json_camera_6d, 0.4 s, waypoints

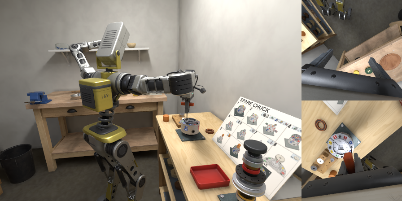R 217 59 932, 0 96 29, -44 26 -86, 15. L -317 -291 1359, 3 96 28, -78 -16 60, 110. Base. Camera 509, -3 -96 -28
{"right": {"position": [0.217, 0.059, 0.932], "rotation": [0.899, 0.126, -0.419, -0.438, 0.258, -0.861], "gripper": 0.015}, "left": {"position": [-0.317, -0.291, 1.359], "rotation": [-0.623, 0.236, -0.745, -0.782, -0.157, 0.604], "gripper": 0.110}, "base": [0.000, 0.000, 0.000]}

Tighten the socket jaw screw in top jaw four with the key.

{"right": {"position": [0.218, 0.055, 0.930], "rotation": [0.883, -0.127, 0.452, 0.470, 0.236, -0.850], "gripper": 0.000}, "left": {"position": [-0.317, -0.291, 1.359], "rotation": [-0.623, 0.236, -0.745, -0.782, -0.157, 0.604], "gripper": 0.110}, "base": [0.000, 0.000, 0.000]}
